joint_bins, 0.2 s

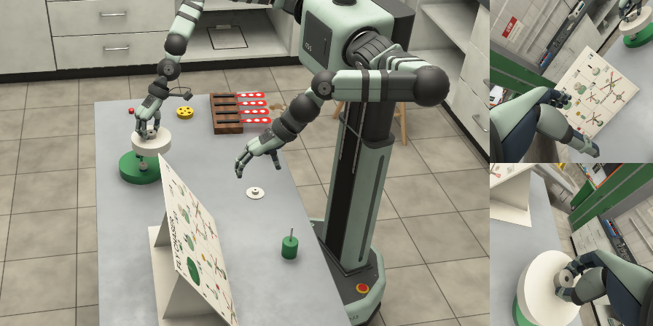R joints 104 25 45 86 23 9 -49, 603 -128 168, 0 0 -100, 93 37 0, 23, tips 12 19 105, 21 56 106, 5 53 105, -9 35 47. L joints 153 70 30 120 49 2 -60, 469 321 321, 0 0 -100, -97 26 0, 81, tips 13 10 103, 18 -89 104, 3 -89 105, -11 -90 102. Torso joints 814. Base. Camera 1064 1405 1292, -36 -70 -61, -90 43 4

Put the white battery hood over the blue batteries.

126 130 126 117 130 127 135 25 128 128 128 128 128 128 128 128 128 128 128 128 128 128 128 128 128 128 128 255 128 128 128 128 128 128 128 128 128 128 128 128 128 128 128 128
